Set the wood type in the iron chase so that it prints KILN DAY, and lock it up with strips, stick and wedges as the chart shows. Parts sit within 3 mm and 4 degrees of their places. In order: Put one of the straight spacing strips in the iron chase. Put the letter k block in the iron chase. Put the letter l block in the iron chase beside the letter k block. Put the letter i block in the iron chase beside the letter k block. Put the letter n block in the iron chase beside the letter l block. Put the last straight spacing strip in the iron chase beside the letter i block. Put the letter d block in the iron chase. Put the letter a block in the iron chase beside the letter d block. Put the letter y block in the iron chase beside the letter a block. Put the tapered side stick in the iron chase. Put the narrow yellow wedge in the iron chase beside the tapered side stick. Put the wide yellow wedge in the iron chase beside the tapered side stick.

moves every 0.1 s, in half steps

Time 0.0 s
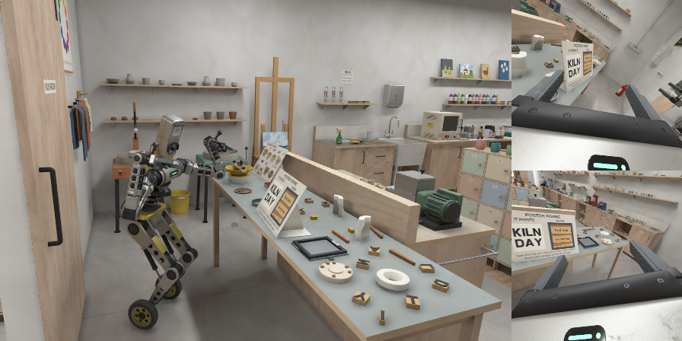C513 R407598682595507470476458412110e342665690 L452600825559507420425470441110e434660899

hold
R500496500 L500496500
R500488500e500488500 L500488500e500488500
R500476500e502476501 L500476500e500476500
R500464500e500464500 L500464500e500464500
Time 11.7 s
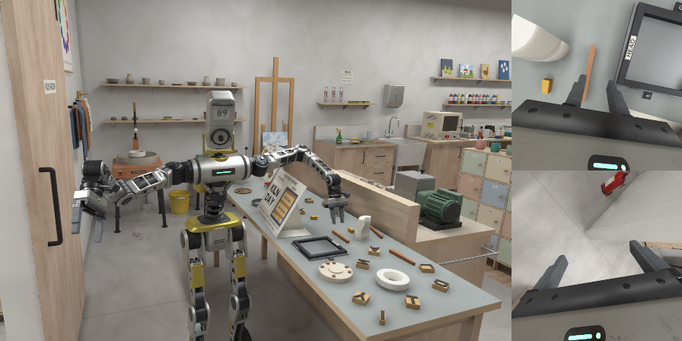C513 R382612491511579440489441420110e371606585 L611668672513596475406504465037e568591743

L526554516501498507500
L514536508500498504500
L506518502
hold
hold
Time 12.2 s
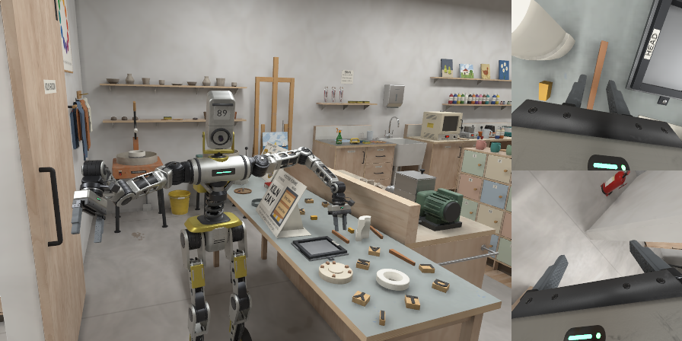C513 R382612491511580440489441420110e371606585 L615677674509597476407500464037e570594740

hold
L502514496
L503530493500502500500
L502532494
L500524496
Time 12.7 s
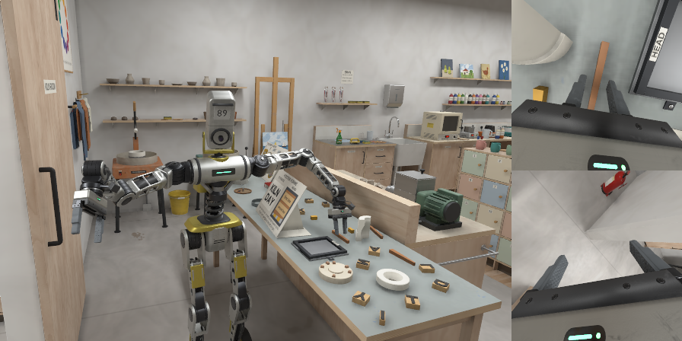C513 R382612491511580440489441420110e371606585 L615682673509597476406500465037e572595738

L500512500
L500504500
hold
L500500500500500500463
hold
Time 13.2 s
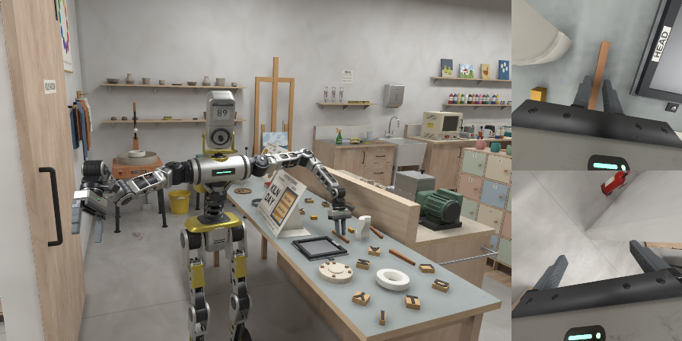C513 R382612491511580440489441420110e371606585 L615683673509597475406500465012e572596738

hold
hold
L500494500
L500464500
L500438500
L500450500
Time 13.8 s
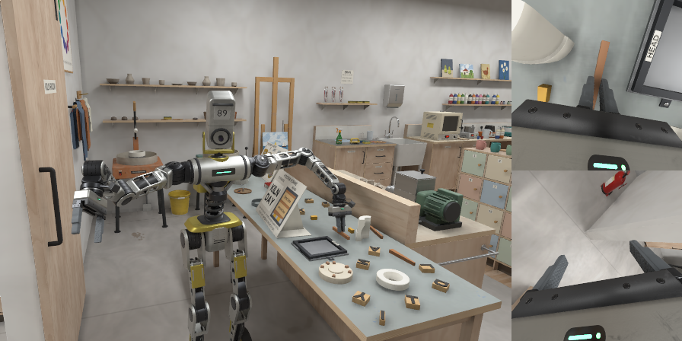C513 R382612491511580440489441420110e371606585 L615676673509596475406500465011e571594740

hold
hold
hold
L490490483502498494500
L480480461505498489500
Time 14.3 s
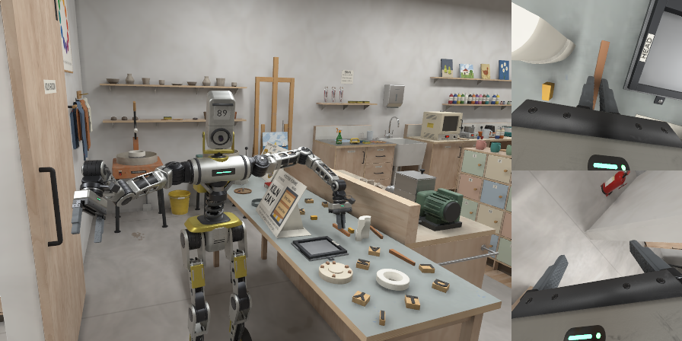C513 R382612491511580440489441420110e371606585 L615674673509597476406500465011e571593740

L469482441506498487500
L465488430504498491500
L459494423
L457500424499500502500
L457508433497500507500
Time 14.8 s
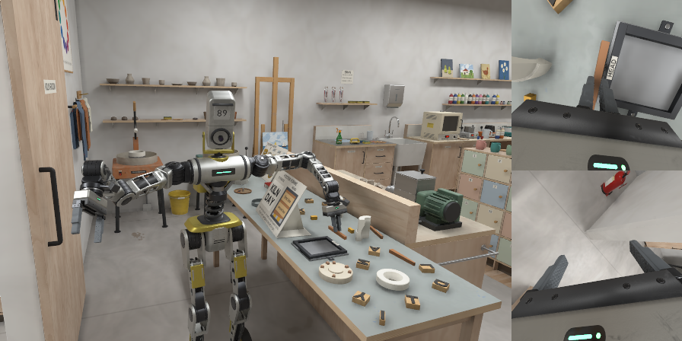C513 R382612491511580440489441420110e371606585 L605671654516596479407508464011e575599732

L461514444495502511500
L473518462496502509500
L484518478497502507500
L493512491
L499506497499500502500
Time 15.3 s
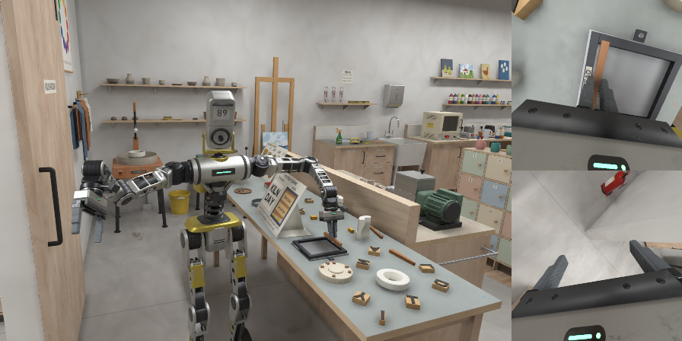C513 R382612491511580440489441420110e371606585 L598674645509597476406500465011e578604726

hold
L499500502
L500500500498500499500
L500508500487500494500
L500516500477500492500
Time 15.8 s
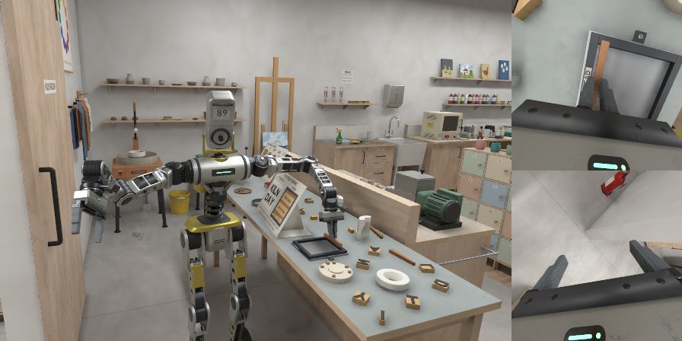C513 R382612491511580440489441420110e371606585 L599675644511596473406500465011e578603727

L498518504481500494500
L498516506494500498500
L498516504507500503500
L502516501517500507500
L504514502517500507500
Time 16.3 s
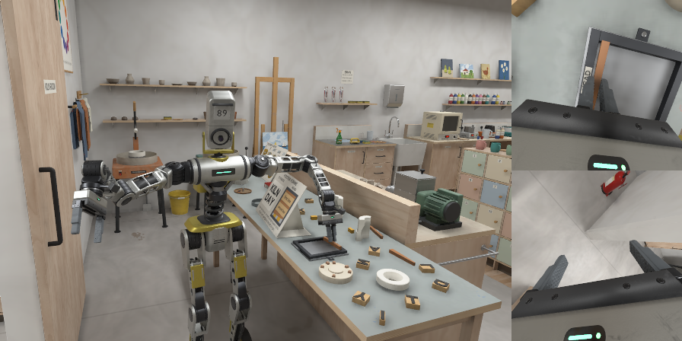C513 R382612491511580440489441420110e371606585 L598680645511595470406500465011e577603728

L504510500512500503500
L502504501506500501500
hold
hold
L500500500500500500510
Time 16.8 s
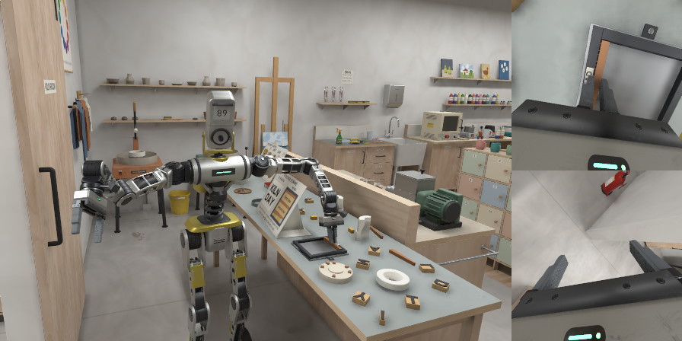C513 R382612491511580440489441420110e371606585 L599681645510597476406500465011e578605725

L500500500500500500505
hold
hold
L500496500
L500478500
L502458505
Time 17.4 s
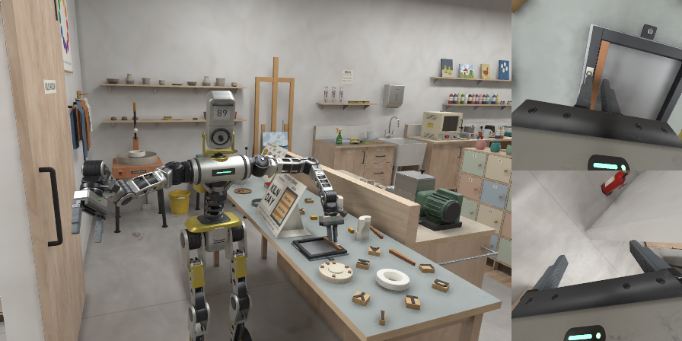C513 R382612491511580440489441420110e371606585 L599679645509597476406500465016e578605726

L504458530502502494500
L509468560503502488540
L512476588503504484540
L512476603504506482533e453444578
L509476609505506483500e444442574
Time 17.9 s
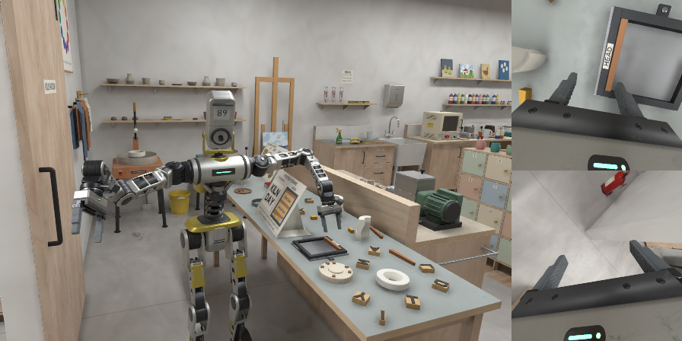C513 R382612491511580440489441420110e371606585 L601671663519596478406512468067e571593740

L508478608506506485500e438442567
L506482612509506489500e435444559
L505482609508506492500e434448552
L501484612507508494500e430452546
L500486611509508495500e428458541
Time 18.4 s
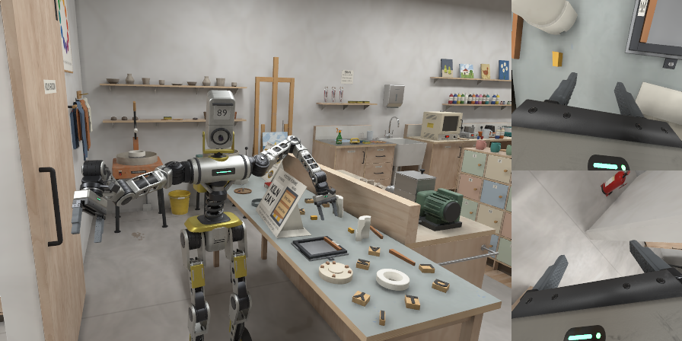C513 R382612491511580440489441420110e371606585 L602666692528594482406523474067e553579755

L497486612508508497500e428464534
L494488613509508500500e431470529
L491490612510508502500e434480526
L484496611509508504500e439490524
L478500610510508507500e442496523
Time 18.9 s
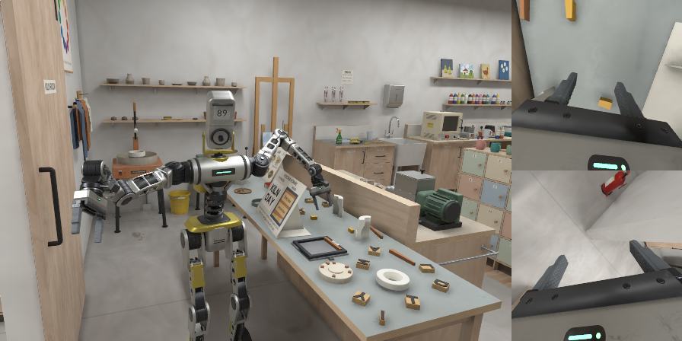C513 R382612491511580440489441420110e371606585 L600663722527595487405525483067e535572763

L473502608511510509500e446502520
L465508600510510511500e455500513
L460514592510510513500e484460487
L451522588509510515500e511436465
L439530585510510517500e514448467
